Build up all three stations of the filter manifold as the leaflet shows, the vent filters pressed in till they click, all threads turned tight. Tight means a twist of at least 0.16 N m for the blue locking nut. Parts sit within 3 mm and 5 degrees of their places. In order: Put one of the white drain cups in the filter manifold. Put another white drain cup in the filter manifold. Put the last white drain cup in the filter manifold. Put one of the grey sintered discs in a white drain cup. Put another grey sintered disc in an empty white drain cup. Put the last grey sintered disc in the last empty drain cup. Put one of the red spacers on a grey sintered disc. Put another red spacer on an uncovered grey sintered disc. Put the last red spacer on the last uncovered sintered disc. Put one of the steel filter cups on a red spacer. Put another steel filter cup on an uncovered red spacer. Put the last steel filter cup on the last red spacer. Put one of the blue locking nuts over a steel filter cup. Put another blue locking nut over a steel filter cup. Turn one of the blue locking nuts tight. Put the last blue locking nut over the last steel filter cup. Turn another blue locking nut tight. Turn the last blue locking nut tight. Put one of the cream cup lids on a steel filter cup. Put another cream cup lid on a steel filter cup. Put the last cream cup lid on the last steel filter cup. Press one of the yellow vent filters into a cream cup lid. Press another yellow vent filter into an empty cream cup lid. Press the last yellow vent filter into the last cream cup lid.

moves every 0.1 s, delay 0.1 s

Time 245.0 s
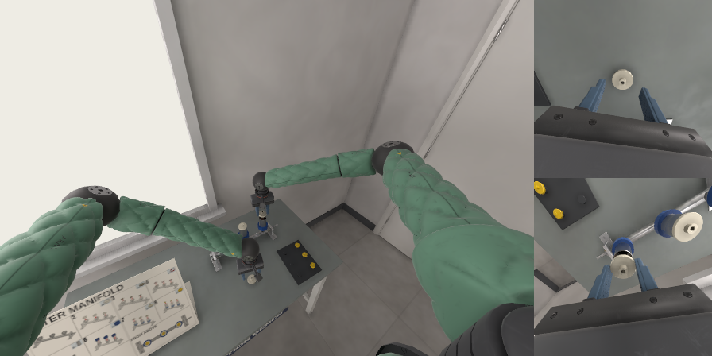C535 R496678417500600500404500473041e604570375 L484716355500600500404500473060e385584334

R499504498 L500504499
R499510498 L500511499
R499512499 L500517499
R499510499 L500518499
R499508498 L500514499
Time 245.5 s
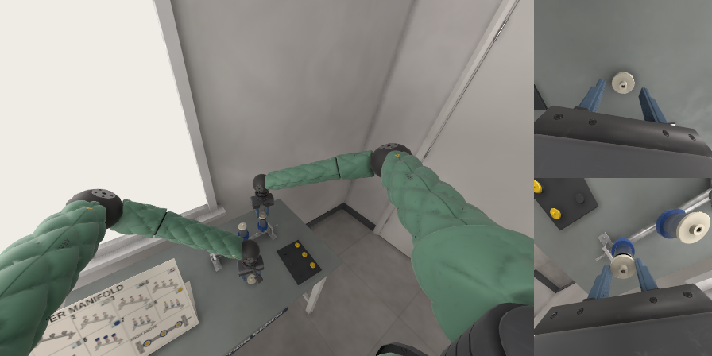C535 R496682417500600500404500473041e603573375 L484720355500600500404500473060e386588334

R499505498 L499508498500500500460
R500501498 L499503498501501500460
R500500498 L499500499501501500460
L499499499500501500460
L499498499500500500490
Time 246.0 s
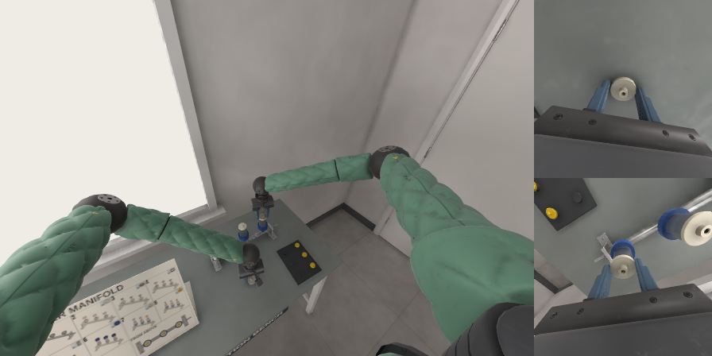C535 R496685417500600500404500473041e603574375 L484725355500600500404500474041e387591334

L500498499500500500490
L500499499500500500490
hold
hold
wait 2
R500500498500500500513 L499491499
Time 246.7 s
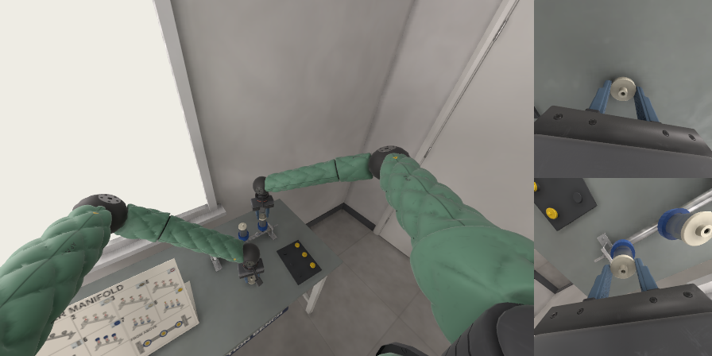C535 R496685417500600500404500473041e603574375 L484725355500600500403500474041e388591334

R500499498 L498482499
L495469502
R499496499 L491459505
R499489499e493497503 L485454510e484467499
R500482498500500500488 L479455514e482466497
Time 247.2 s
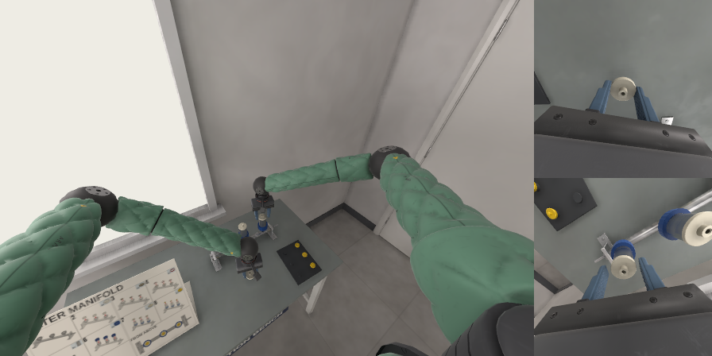C535 R496684417500600500404500473054e603573375 L481711357500600500403500474041e381578333

R504480494 L474458518e480469494
R511483490 L470461521e478474491
R524492482 L468465523e479476490
R536502473 L466468525
R541509468 L466470526500499500500
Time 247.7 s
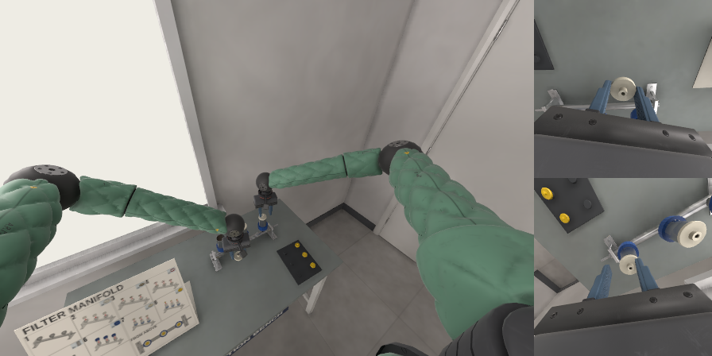C535 R504678411500600500404500473042e615569371 L466690369500600500403500474041e369562328

R543513467 L465471526
R544513466e533503482 L465474525
R543513467 L468480522
R542513468 L476490517
R542514467 L484498512
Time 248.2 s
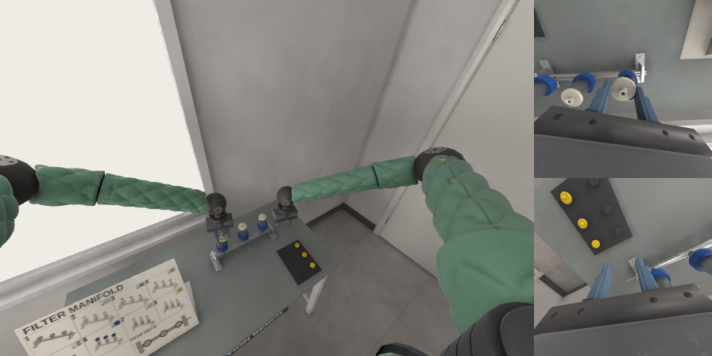C535 R527685394499600500404500473042e637570358 L448677383500600500404500473041e358554322

R543515467e530504477 L492503505
R543517467e528503477 L497503501
R541520469e524506478
R538526470e520509480 L499500498
R531532475e511512487
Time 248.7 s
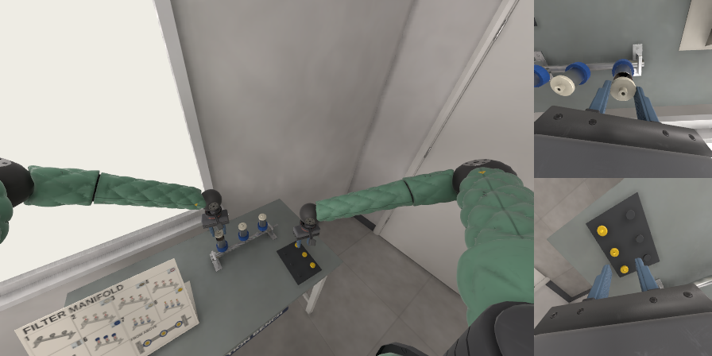C535 R548694379499600500404499473042e651572346 L445678385500600500404500473041e358555321

R523535481
R513530489
R506521494
R502512497
R500505498
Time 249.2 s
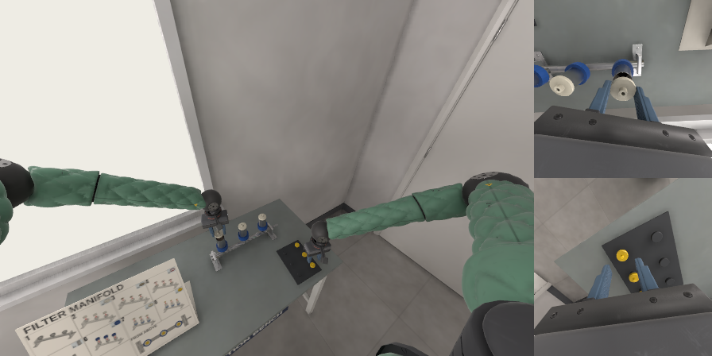C535 R559711371500600500404499473042e655578341 L445678386500600500404500473041e358556322

R499501499
hold
hold
hold
hold
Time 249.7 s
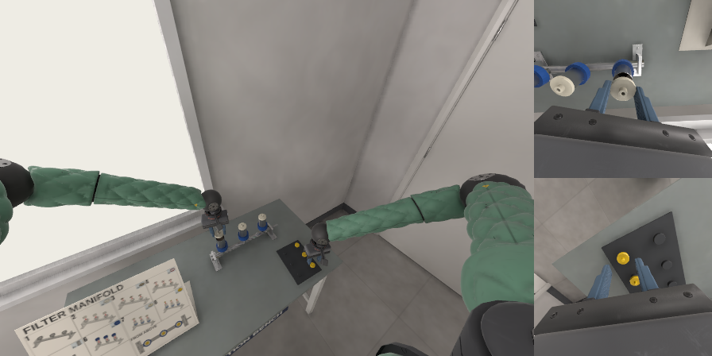C535 R559713371500600500404499473042e655579342 L445678385500600500404500473041e358555322

hold
hold
R499499498 L499499499
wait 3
R499504498 L500505498
R499510498 L500511498e508511506
R500516498 L500512498e508511506
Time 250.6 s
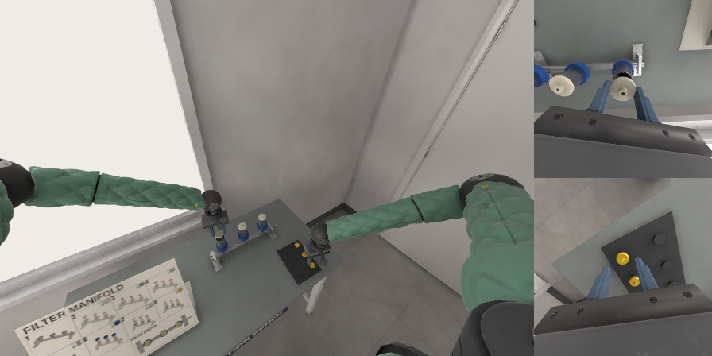C535 R559714371500600500404500473042e653580343 L445681385500600500404500473041e359557322

R500517499 L499509499e508509506
R500514499e489508509 L499508499
R499506498501500500460 L500504499
R499501498501500500460 L499502498
R500500498500501500460
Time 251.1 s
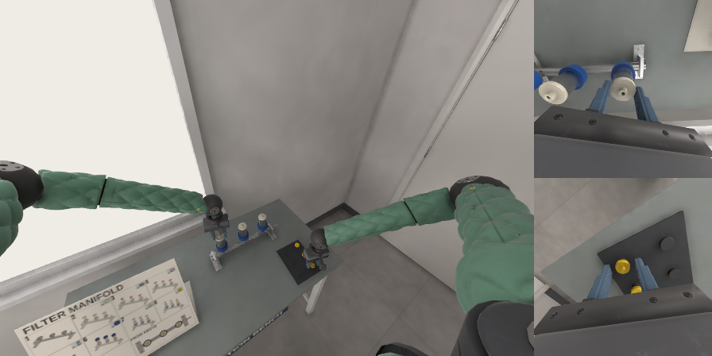C535 R559721370500600500404500473042e651583344 L445685385500600500404500473041e360558323

R499499499500501500476
hold
hold
hold
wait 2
R499492499 L500500498500500500513
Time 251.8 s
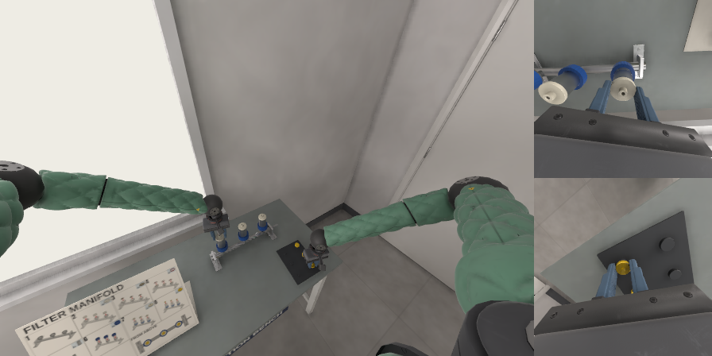C535 R559722371500600500403500474023e651583344 L445685386500600500404500473041e360559323

R497484500
R487476503 L500499498
R475471507 L499496498
R464471511e477495522 L499491498
R456472513e469496528 L498486499
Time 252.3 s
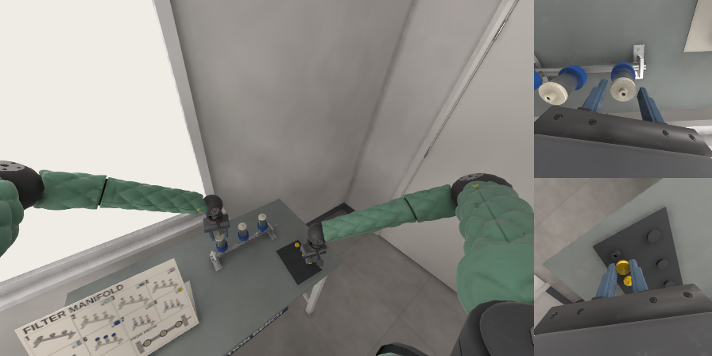C535 R554713373499600500403500474023e650580345 L445685385500600500404500473054e359558323

R455474514e466498528 L495481498
R454474514 L490478496
R454474515 L477481491
R454475514 L464486486
R453474514e460496526 L455491484
